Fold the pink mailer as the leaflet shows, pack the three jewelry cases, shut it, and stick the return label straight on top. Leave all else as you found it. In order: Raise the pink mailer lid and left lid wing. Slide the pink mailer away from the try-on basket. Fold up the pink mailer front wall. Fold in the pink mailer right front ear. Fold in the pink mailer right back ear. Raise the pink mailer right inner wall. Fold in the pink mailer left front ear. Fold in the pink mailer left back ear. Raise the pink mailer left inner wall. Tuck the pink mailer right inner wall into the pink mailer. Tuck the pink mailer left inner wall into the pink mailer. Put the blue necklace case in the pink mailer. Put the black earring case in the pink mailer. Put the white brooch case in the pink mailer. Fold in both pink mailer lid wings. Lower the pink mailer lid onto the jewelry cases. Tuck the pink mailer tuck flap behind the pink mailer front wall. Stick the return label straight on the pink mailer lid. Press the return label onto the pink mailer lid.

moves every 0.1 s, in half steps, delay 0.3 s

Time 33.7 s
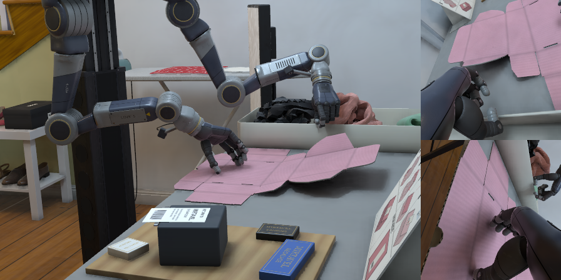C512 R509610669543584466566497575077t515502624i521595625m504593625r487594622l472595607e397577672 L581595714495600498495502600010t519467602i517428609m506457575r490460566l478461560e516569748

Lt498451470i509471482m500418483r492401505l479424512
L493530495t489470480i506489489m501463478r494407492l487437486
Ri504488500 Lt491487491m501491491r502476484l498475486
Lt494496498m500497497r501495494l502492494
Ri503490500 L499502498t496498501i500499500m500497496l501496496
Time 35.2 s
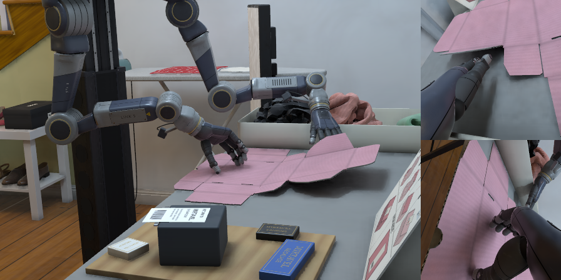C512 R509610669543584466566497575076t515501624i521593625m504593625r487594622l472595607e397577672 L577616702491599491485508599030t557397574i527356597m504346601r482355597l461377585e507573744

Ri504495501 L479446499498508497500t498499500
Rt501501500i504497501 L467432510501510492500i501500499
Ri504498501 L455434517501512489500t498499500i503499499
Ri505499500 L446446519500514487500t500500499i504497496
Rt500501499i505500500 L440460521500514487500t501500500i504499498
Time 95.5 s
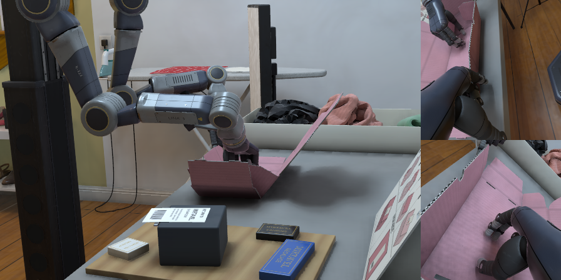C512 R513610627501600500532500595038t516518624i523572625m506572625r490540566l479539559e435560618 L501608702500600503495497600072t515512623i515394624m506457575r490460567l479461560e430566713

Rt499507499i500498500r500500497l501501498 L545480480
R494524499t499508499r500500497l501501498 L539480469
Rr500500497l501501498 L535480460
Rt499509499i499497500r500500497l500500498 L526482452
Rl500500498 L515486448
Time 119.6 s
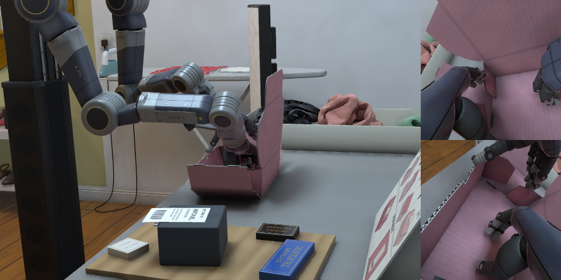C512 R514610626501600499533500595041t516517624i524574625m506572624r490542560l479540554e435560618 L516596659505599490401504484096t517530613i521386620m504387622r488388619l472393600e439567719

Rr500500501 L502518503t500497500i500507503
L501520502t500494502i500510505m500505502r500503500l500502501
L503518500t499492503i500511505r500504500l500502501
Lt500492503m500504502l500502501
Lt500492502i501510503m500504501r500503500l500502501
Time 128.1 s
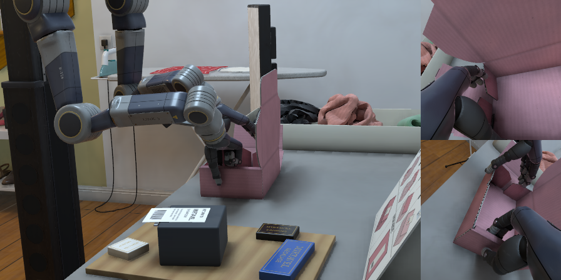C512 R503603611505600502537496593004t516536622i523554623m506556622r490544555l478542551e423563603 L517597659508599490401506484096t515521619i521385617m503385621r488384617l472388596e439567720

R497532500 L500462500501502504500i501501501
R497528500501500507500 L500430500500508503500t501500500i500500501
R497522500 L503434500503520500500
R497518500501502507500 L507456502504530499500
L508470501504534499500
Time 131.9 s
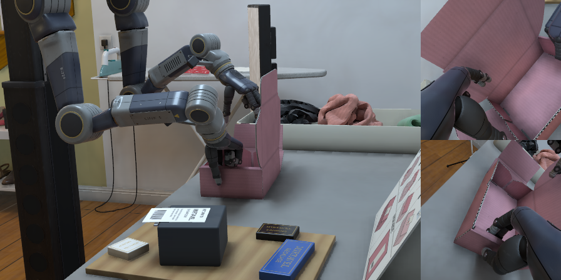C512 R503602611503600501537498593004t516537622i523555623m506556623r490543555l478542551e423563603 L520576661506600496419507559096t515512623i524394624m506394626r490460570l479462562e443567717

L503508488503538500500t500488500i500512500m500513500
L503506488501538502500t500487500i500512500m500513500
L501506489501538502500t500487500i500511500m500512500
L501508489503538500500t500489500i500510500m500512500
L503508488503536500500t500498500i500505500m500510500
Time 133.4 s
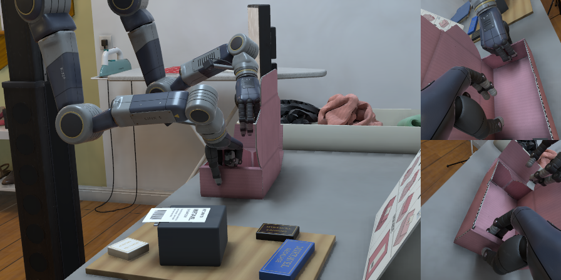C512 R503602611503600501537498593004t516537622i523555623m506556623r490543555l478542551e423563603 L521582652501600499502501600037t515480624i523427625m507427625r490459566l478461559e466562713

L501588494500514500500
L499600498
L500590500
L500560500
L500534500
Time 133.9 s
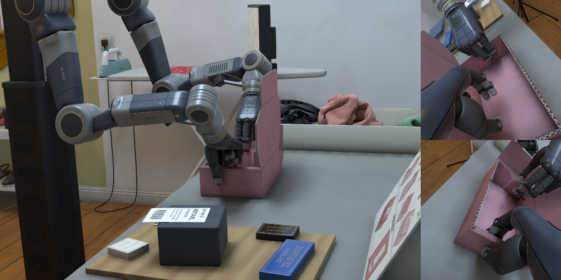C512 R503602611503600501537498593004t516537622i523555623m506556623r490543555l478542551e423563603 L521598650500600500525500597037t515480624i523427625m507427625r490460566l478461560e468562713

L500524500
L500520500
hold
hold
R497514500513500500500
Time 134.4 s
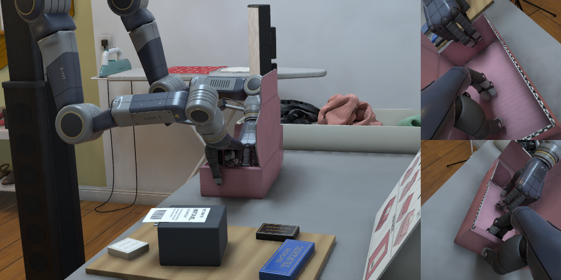C512 R503602611503600501537498593004t516537622i523555623m506556623r490543555l478542551e423563603 L522610650500600500525500597038t516480624i524428625m507427625r490460566l478461560e467562713

R496510498522500496500 Lt499498501i500499501
R495506494529500492500
R495502494532500493500 Li500498501
R496502495528502493500 L498522501
R498502497522502496500 Lt498498500
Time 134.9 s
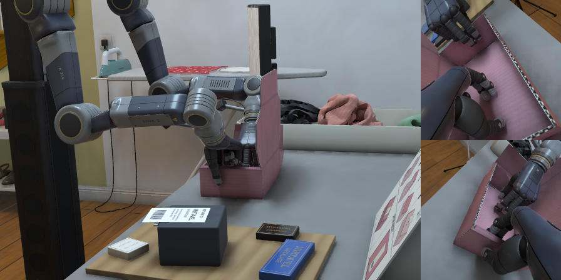C512 R503602611506599511536488592004t515536622i523555623m506556623r490544557l478542552e423563603 L522610650500600500525500597038t516480624i524428625m507427625r490460566l478461560e467562713

R498510497510502500500 Li499498500
R500518500500502503500 Li499497500
R498524501491502507500 Lt497498499
R500530503487502510500 Lt497498499
R498536504484500512500 Li499498501
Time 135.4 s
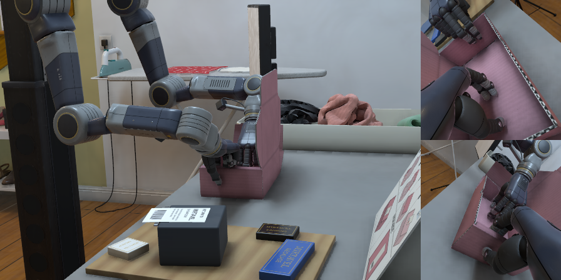C512 R503602611512596527535471589004t515537622i523555624m506557624r490544558l479542552e423563603 L522610650500600501525499597038t516480625i524428625m507427625r490460566l478461560e467562713

R499540506485500514500
R499540506485502517500 Lt499498500
R499538506487502515500 Lt500494500i500501500m500502500r500500498l501500499
R498526504496500511500 Lt501492499i501502500m500503500r500500497l501500497
R497512502509500505500 Lr500500497
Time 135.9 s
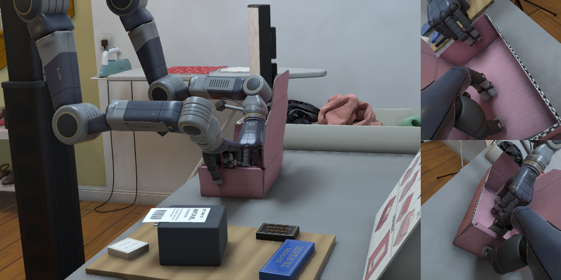C512 R503603611510599514536484592004t516538621i523556624m506558624r490544556l479542551e422563603 L521610650501600500525500597038t515481624i523428625m507427625r490460566l478461560e467562713

R496504498520500500500 Lt500493499r500500497l500500497
R496500495526500495500 Lt499494500i499501500m500499500r500500497
R498498497528500493500 Lt499495500r500499498l500499498
R499500498522500496500 Lt499496500i499500500m500498500l500499500
R498506501509500498500 Lt499497500r500500501l500500501
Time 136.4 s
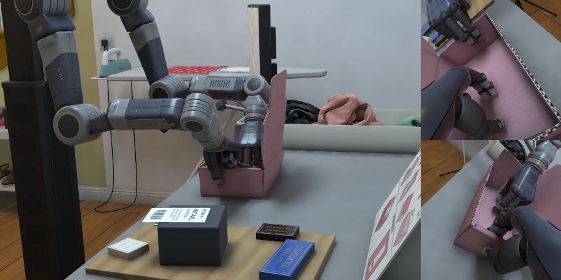C512 R503603611508599514537484592004t515538621i523556624m506558624r490543557l479542552e422563603 L522610650500600500525500597036t516481624i524428625m507430625r490460563l479461556e467562713

R500514503497500502500
R501522504489500506500 Lr500500502l501501502
R499528506485500510500
R499532506484502512500
R499538506483502514500
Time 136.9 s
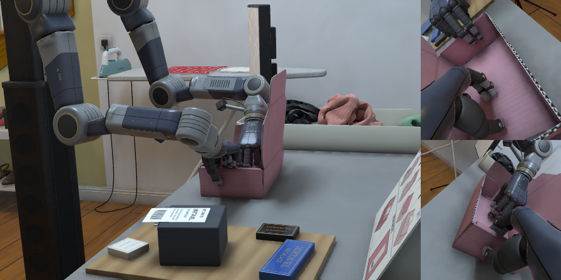C512 R503602610512596525535473589004t515539621i523557624m506558624r490543557l479542552e423563603 L522610650501600501525499597037t516481624i524428625m507428625r490459562l478460556e467562713

R499540506483500514500 Lt499496499
R499540508484500515500 Lr500500499l500500499
R499540506490500513500
R498540504496500511500 Lt500493500i500501501m500501500l500499499
Lt500491499i500502500m500502499r500499498l500499498
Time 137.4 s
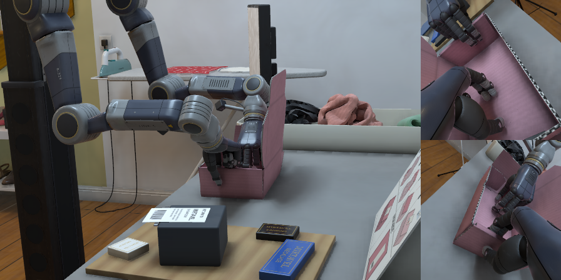C512 R503603611508599510537488592004t516539621i524557624m506559624r490543555l479542551e422563603 L522610650501600500525499597037t516481624i523428625m507428625r490459563l479461557e467562713

Lm500502500r500500497
R498538504t502514495i498492497m500493496r500500501 Lt500493499i500501500l500500498
R499530506t501505499i499497499m500497499 Lt500495499m500499500r499500498l500500499
R499520508499500511500t500499500i500501500m500501500r500500501 Lt500496500i500501500m500499500r499499500
R499512508497500510500t500498500i501502500m500502500r500500501 Lm500498500r500500501l500500501
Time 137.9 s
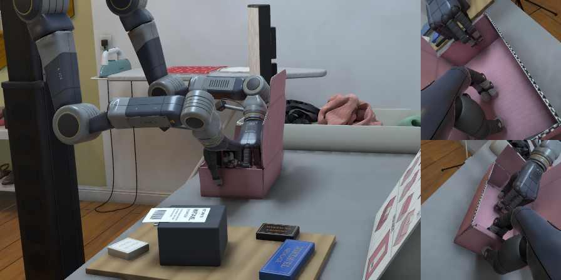C512 R503603611507600507537491592004t516538621i523556624m506558624r490543555l479542551e423563603 L522610650501600500524500597036t516480624i523428625m507430624r490459560l479460555e467562713

R502498509t501498499i501504500m500504500 Lm500499500r500500502
R503470510501498504500t501498499i500505500m500505500 Lt499494499r500500501
R509440511501496502500t501487501i500514501m500513501r500499502l500499501 Lt499493499m500501500
R517426512500492500500t500477502i500520502m500520502r500498506l501498505 Li500501500r500500499l501500499
R523432510498488501500t500475501i500518501m500517501r500499504 Lt499492499i499502500m500502500r500499498
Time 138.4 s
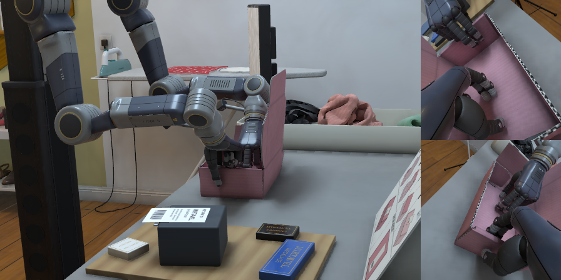C512 R503602612503600505537494593013t515532622i524559624m506561624r490543556l479542551e424563603 L522610650500600501525499597037t516481624i524429625m507428624r490459561l478460555e467562713

R517460505t500487501r500499503l500499503 Ll500499498
R506488501t500499500i500504500r500500502l500500502 Lr500499498
Rt500504500i500502500
Rt500504500r500500502l500500502 Lt499493499i500502500m500499500
Rr499500502l500500502 Lr500500501l501501501
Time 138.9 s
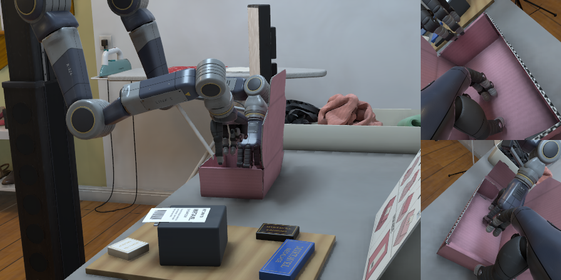C512 R507587614502600505531495595060t515506624i524581625m506582625r490541561l479540556e431560600 L522610650500600500525500597036t516480624i524428625m507430624r490458559l479460554e467562713

Lt499494500
R502502499500498500500r500500502 Li499501500r500501501
R503502498
hold
Rr500499501
hold
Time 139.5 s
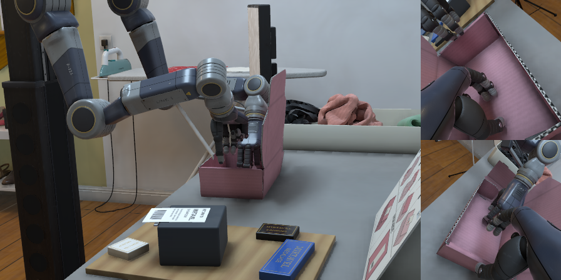C512 R507587614502600505531494595057t515511624i524583625m506583625r490541564l478539559e431560600 L522610650500600500525499597037t517480624i524428625m507430624r490458559l479460554e467562713

hold
Rt500499500i500501500
Rt500494501i499507501m500504501r500499505l500499501
Rt500486501i498515501m499512501r499502526l502496513
Rt500483500i498516500m498519501r496528550l499509538
Rt500484498i498514498m498518499r497554548l495542546
Rr498562525l491565527
Rm499505499r501534506l495550505
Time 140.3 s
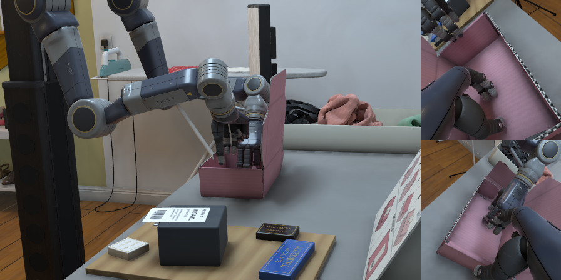C512 R507587614502600505531494595071t515504625i523592627m506588626r490538576l479537563e431560600 L522610650500600501525499597036t517480624i524428625m507430624r490459560l479460554e467562713

Rr501515498l499525493
Rm500501500r500507498l500509495
R501512502t500508501i500496500m500491500r500499499l500499501 Lr500500501l500500501
R501530502498500501500t500511501m500489500l500494503
R500542503497500502500t500508501i500497500m500495500r500495500
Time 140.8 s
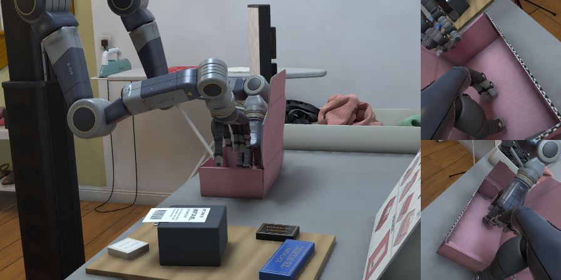C512 R507587614502600505531494595096t515488623i521604625m504606625r488602622l472601604e431560600 L522610650500600501525499597036t517480624i524428625m507430624r490459560l479460554e467562713

R500544503496500501500t500503500i500502499m500496500r500496500l500500501
R500544500496500501500t500501500m500498500r500496500l500499501
R500544500i500506498m501500500r500497500
R501544502497500500500t500507501i500505499m500499500r500498500l500498501
R500544503496500501500t499500500i501506498
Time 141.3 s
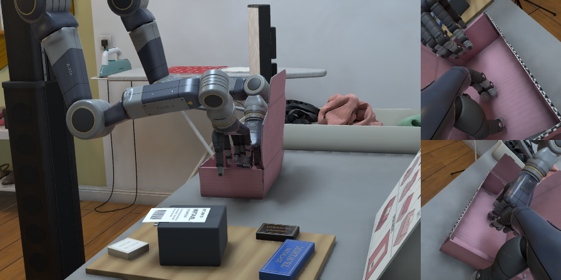C512 R507596614501600503531497595082t515498624i521595627m504596625r488598622l472598606e430560601 L522610650500600501525499597036t517480624i524428625m507430624r490459561l478460555e467562713

R498534501t500499500i501502499
R500516500i500501499
Lt499495500
Ri500504498
R500500500
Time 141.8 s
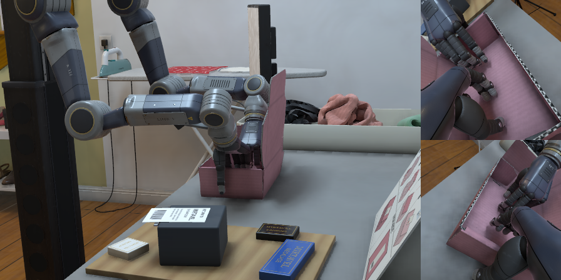C512 R507607614500600500531500595081t515500625i521596627m504595625r488596622l472596607e429561602 L522610650500600501525499597036t517480624i524428625m507430624r490459561l478460555e467562713

Rt500503500i500507498m500499500
Rt500502500i500506498m500497500r500497500l500497501
Rt500504500i500503498m500495500r500495500l500496502 Lm500499501
Rt500504500m500495500 Lt499496500r500500501
Rm500495500r500495500l500492501 Li500500501l500500501
Rt500504500m500495500r500495500
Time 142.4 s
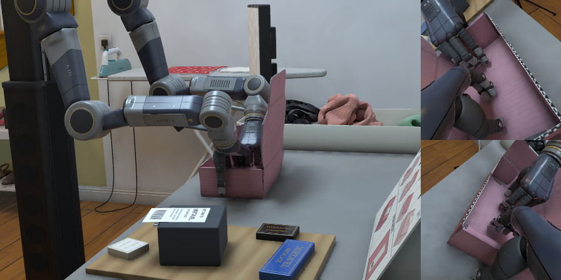C512 R507607614500600500531500595077t515502625i520597627m504592625r488593622l472593608e429561602 L522610650501600501525499597036t517480624i524428625m507429625r490459561l478460555e467562713

Rm500495500r500495500l500494500 Lt498497500r500500501
Rt500503500i501509498m500495500r500495500l500494500 Lm500498500l501500501
Rt500503500m500495500r500495500l500493500 Li500499500r500501502
Rt500504500m500495500r500495500l500494500 Ll501501502
Rm500495500r500495500l500494500 Lt498498499
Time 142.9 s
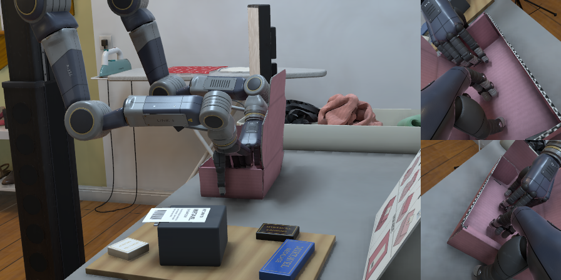C512 R507607614500600500531500595068t515507625i520595627m504585625r488586622l472584609e429561602 L522610650500600501525499597036t517481625i524429625m507429625r490459562l478460556e467562713

Rt500504500m500495500r500495500l500494500 Lt498498500r500500501
Rt500504500m500495500r500495500l501494500 Lt498497500
Rt500504500m500495500r500495500l501494500 Lt499492499i500501500m500501500r500500499l500499499
Rt500504500m500495500r500495500l500495500 Lt499491499i499502500m500502500r500500497l500500498
Rt500504500m500495500r500495500l500495500 Ll500500498
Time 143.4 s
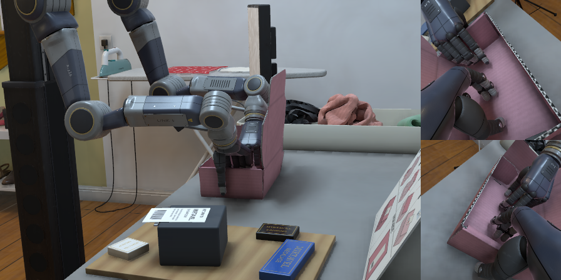C512 R507607614500600500531500595062t515512625i521602625m504577625r488578622l472573609e429561602 L522610650500600501525499597037t517481624i524429625m507428625r490460564l479461558e467562713

Rt500504500m500495500r500495500l500495500 L495520504r500500497l500500498
Rt500504500m500495500r500495500l500495500 Lt499493499i500502500l500499498
Rt500504500m500495500r500495500l500496500 Li500501500m500499500r499499498
Rt499500500m500495500r500495500l500496500 Lt499495499
Rt500499500m500495500r500495500l500495500 Lt498495500r500499500
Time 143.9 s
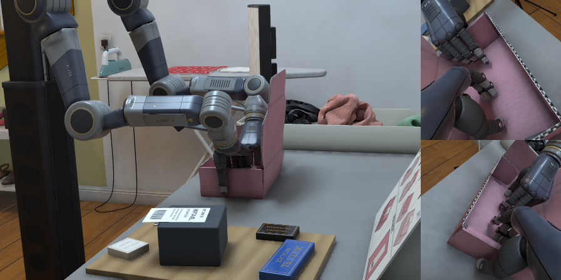C512 R507607614500600500531500595052t515518625i521602625m504568625r488569622l472564609e429561602 L522610650500600501525499597036t517480624i524428625m507430625r490460560l479460555e467562713

Rm500495500r500495500
Rm500495500r500495500l500495500 Lt499494499
Rm500495500r500495500l500495500 Lt499493499
Rm500495500r500495500
Rm500495500r500495500
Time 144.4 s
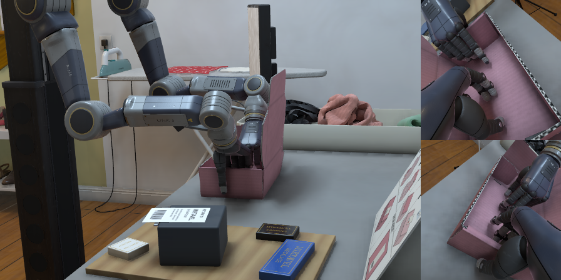C512 R507607614500600500531500595049t515518625i521602625m504561625r488562622l472558609e429561602 L522610650501600501524499597036t517480624i524428625m507429624r490459560l478460554e467562713

Rm500495500r500495500 Li500502500m500501500r500500499
Rt500506499i499500500m500499499r499506501l499508501 Ll500500499
Rt501517497i500494502m500497498r500519500l500522500
Rt502527493i500488503m500495497l501520500
Rt503531490i500485503m500494497
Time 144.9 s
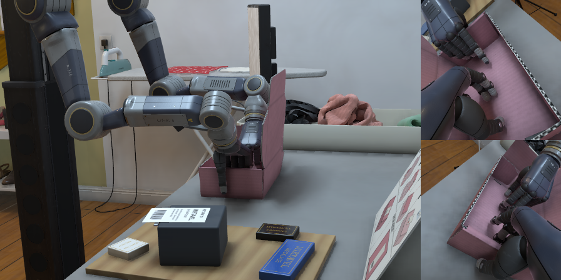C512 R507607614500600500531500595045t515518625i521602625m504553626r488554622l472554609e429561602 L522610650500600500524499597036t517480624i524428625m507430624r490459559l479460554e467562713

Lm500499500
Rt502527491i499493500m500497499r500499500l500499500 Lt499493500
Ri500496500m501496499r500498500 Lt499493500l501500501
R503498510i500497499m501495498r500497500l500498500 Li500500501r500500501
Ri500498499m501493497r500497500l500498500 Lt499493500
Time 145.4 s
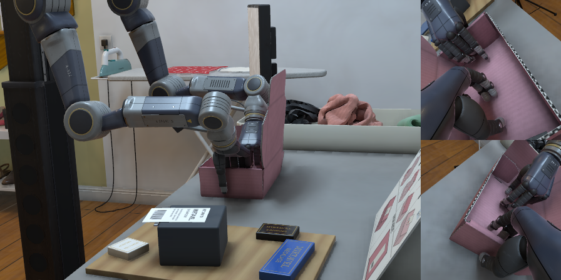C512 R507608612500600500531500595023t516528623i521585629m504549623r488573622l473575609e429561602 L522610650501600501525499597036t517481624i524430624m507430624r490459559l478460553e467562713

R501500507m500492497 Lt499494500i500498501m500499501l500500501
R502502506 Lt499495500r500500502l500500501
R502502506 Ll500500502
R501504504 Lt499496499i500497500m500499500r500501502
Lr500501502l500501502
